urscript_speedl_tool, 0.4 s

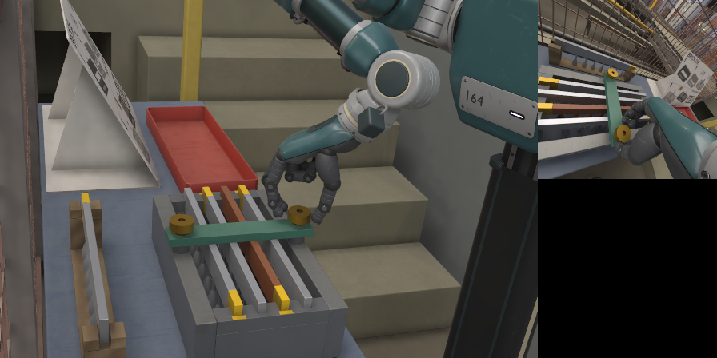R 83 427 814, 0 100 -2, -95 0 30, 36, tips 16 21 124, 24 73 126, 7 72 125, -10 41 63, -22 39 57. Base. Camera 549, 4 43 90, 100 -10 0

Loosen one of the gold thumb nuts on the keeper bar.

speedl(in_tool([-0.001, -0.003, 0.001, -0.01, -0.01, 2.24]), a=5)
rq_move(158)
set_thumb([0.000, 0.000, 0.000])
set_index([0.000, 0.000, 0.000])
set_middle([0.000, 0.000, 0.000])
set_ring([0.000, 0.000, 0.006])
set_little([0.001, -0.002, 0.003])
set_base([0.000, 0.000, 0.000])
